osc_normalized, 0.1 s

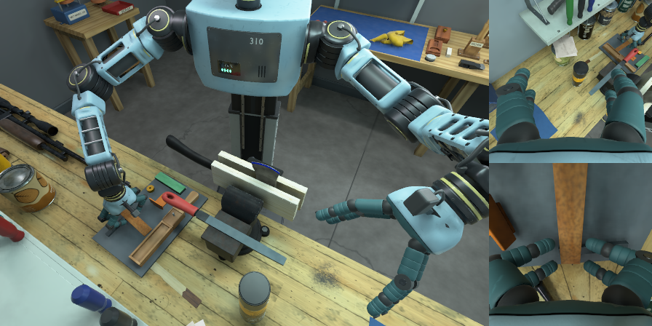R 470 -301 17, -2 -9 -100, 90 -43 2, 36, tips 19 -26 110, 19 26 111, -19 26 111, -19 -26 111. L 623 263 388, 36 -65 -67, -87 -49 0, 112, tips 19 66 131, 19 -66 131, -19 -66 131, -19 66 131. Base. Camera 782 142 753, -62 -13 -77, -20 98 0

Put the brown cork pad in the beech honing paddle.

[0.001, -0.001, -0.003, 0.000, 0.000, 0.000, 0.36, 0.000, 0.000, 0.000, 0.000, 0.000, 0.000, 0.000, 0.000, 0.000, 0.000, 0.000, 0.000, 0.000, 0.000, 0.000, 0.000, 0.000, 0.000, -1.00, 0.000, 0.000, 0.000, 0.000, 0.000, 0.000, 0.000, 0.000, 0.000, 0.000, 0.000, 0.000, 0.000, 0.000, 0.000]
